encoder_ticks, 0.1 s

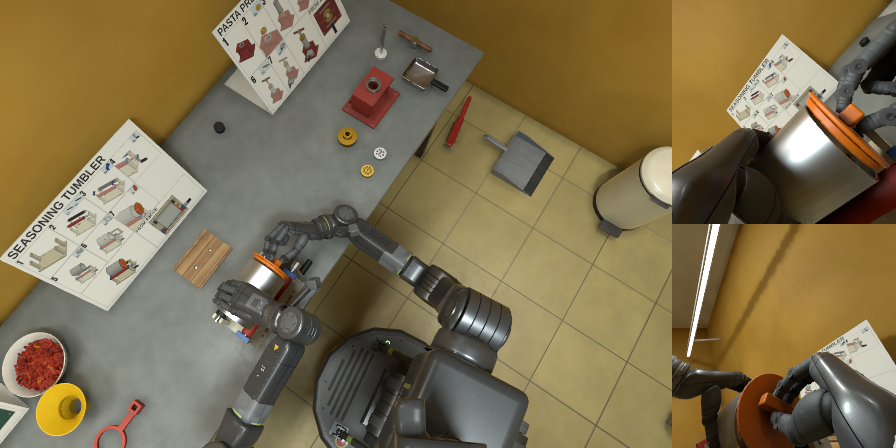R joints 8 17 7 82 132 -64 -46, 463 -191 144, 13 99 0, 76 -10 64, 10, tips 14 32 124, 23 57 125, 5 58 125, -10 43 56, -22 42 51. L joints 65 4 -83 102 6 -101 73, 476 -69 137, 33 16 -93, -94 13 -31, 96, tips 14 11 123, 21 -106 123, 4 -103 126, -13 -104 122, -28 -105 101. Torso joints 281. Base. Camera 214 -53 1225, 14 -25 -96, -89 -46 -1
2135,2239,2131,2982,3545,1315,1521,10,14,32,124,23,57,125,5,58,125,-10,43,56,-22,42,51,2788,2099,1101,3208,2121,896,2875,96,14,11,123,21,-106,123,4,-103,126,-13,-104,122,-28,-105,101,281,0,0,2048

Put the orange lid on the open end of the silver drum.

2136,2234,2127,2973,3545,1313,1511,0,18,61,113,20,41,118,5,46,120,-10,43,56,-21,42,51,2783,2098,1097,3202,2120,897,2879,86,17,-14,127,21,-89,127,4,-90,127,-12,-97,124,-28,-105,101,281,0,0,2048
